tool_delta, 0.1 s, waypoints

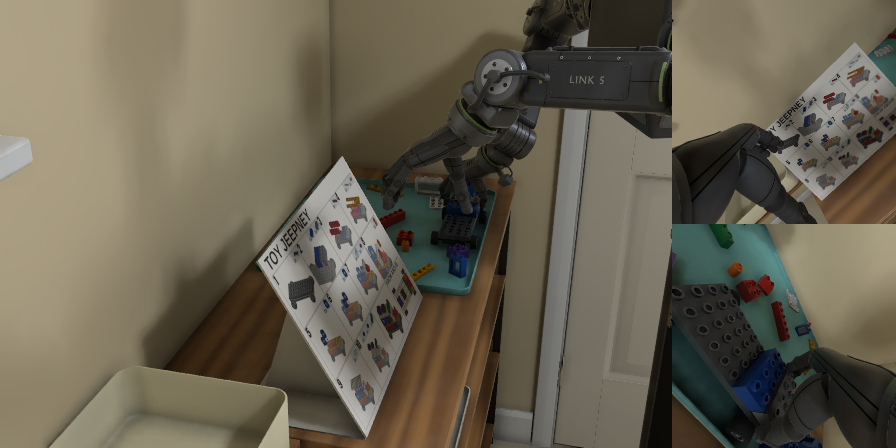R 269 739 1745, 10 93 36, -97 1 25, 64, tips 14 2 105, 18 79 107, 6 78 106, -9 36 47, -18 35 42. L 117 451 1064, 0 100 0, 95 0 -32, 81, tips 13 10 103, 18 -89 104, 3 -90 105, -11 -90 102, -24 -88 86. Base. Camera 1570, 0 41 91, 100 1 0

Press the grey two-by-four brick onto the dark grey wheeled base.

R500499500500501500513t499493499i501508498m500505500r500499503l500499503 L500500500 B500500500
